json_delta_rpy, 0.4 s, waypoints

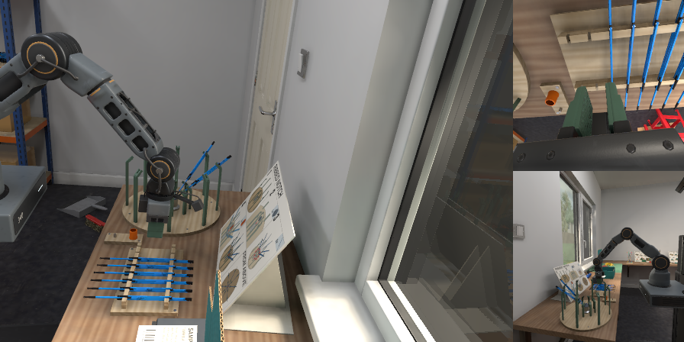R 518 -113 100, -8 1 -100, -1 -100 -1, 21. Base. Camera 528 -1009 664, 24 89 -38, 97 -21 13

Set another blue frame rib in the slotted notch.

{"arm": {"position": {"x": -5.6, "y": -22.3, "z": -58.5}, "rotation": {"roll": -0.2, "pitch": 6.1, "yaw": -4.5}}, "base": {"forward": 0.1, "left": 0.0, "turn_left": 0.0}}
